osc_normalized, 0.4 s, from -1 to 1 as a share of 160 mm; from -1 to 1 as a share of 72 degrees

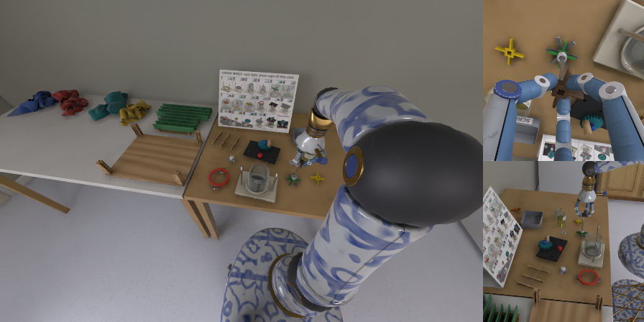R 431 -26 142, 1 0 -100, 30 95 0, 18, tips 0 -17 146, 10 5 145, -19 11 147. Base. Camera 16 160 624, 63 7 -77, 11 -99 0

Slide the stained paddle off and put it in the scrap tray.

[0.001, 0.000, 0.160, 0.000, 0.000, 0.000, 0.96, 0.000, 0.000, 0.000, 0.000, 0.000, 0.000, 0.010, -0.006, -0.005, 0.000, 0.000, 0.000]
